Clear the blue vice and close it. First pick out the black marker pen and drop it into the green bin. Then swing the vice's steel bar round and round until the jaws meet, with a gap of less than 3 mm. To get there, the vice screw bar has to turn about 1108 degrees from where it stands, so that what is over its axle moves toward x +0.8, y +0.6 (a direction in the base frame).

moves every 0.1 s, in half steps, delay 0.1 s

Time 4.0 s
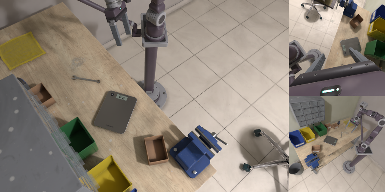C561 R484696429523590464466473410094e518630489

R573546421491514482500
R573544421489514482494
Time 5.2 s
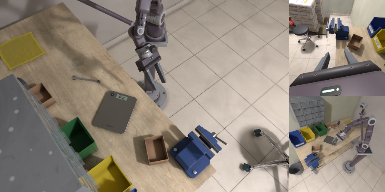C561 R526724383543570443435480426056e510634466

R571546421493510478500
R569546420493510477495
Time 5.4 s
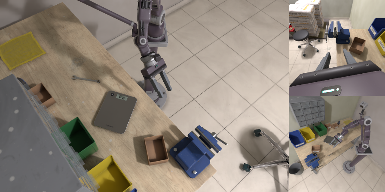C561 R533728376546566440432484429050e507638458

R569548422493510477500e456566411
R566550423493508478497
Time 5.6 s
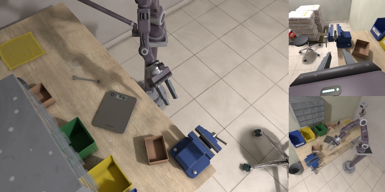C561 R540733368549561438428488431045e504643449

R564554425494508479500
R561560426494508479500
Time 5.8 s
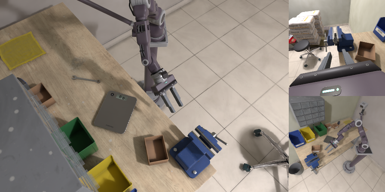C561 R546738361552556435426491433042e501650441

R552562435494508479500
R540558446495506484500
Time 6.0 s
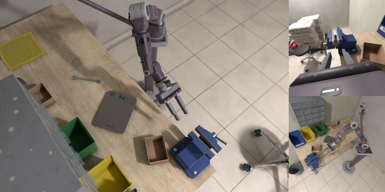C561 R553744354554552433424496436042e500658432

R525542464497504490500
R513520481498502495500
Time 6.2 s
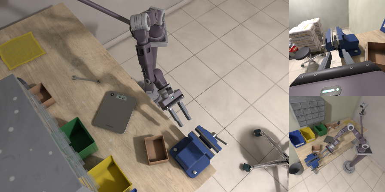C561 R556749349555548432422499437042e501665425

hold
hold
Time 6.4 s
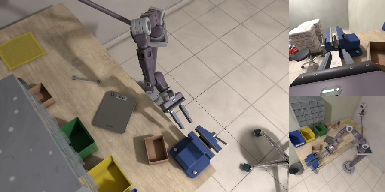C561 R557751348555547431422500437042e501669423

hold
R515512482
R532524462
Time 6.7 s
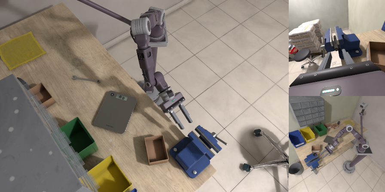C561 R557751348555547431422500437042e501669423

R541530455
R536526457
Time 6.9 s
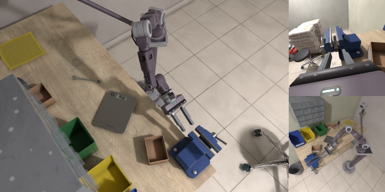C561 R560753344555547431422500437042e503672420

R531524464
R525520470500500500467
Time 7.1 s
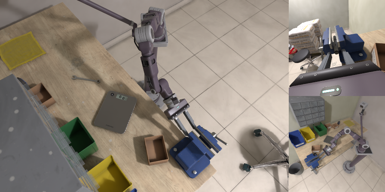C561 R564756340555547431422500437042e506676418

R517514481
R508506488
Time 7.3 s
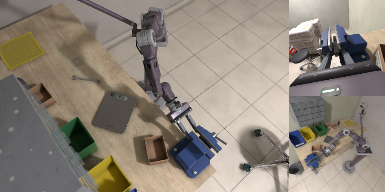C561 R566758337556547432422500437042e507679416

hold
R501500498
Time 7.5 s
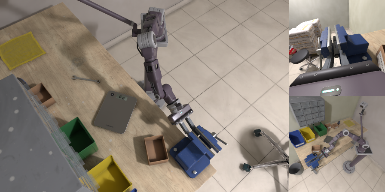C561 R567759336556547431422500437015e508681415

hold
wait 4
R482500523
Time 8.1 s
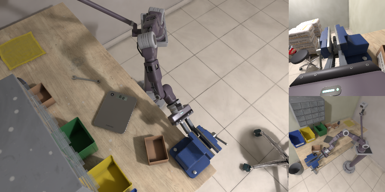C561 R567759336555547431422500437015e508681415

R463498547
R450498561
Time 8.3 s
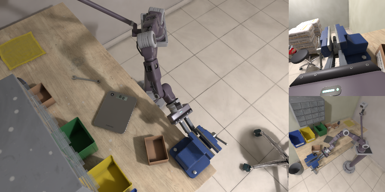C561 R565759338555547431422500437015e508680415

R448498565500500500500
R441498573
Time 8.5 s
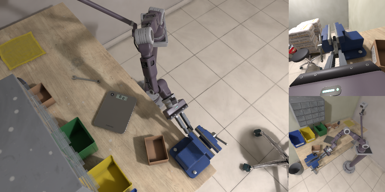C561 R560758344555547431422500437015e505677417

R437494580
R428480581502504501500
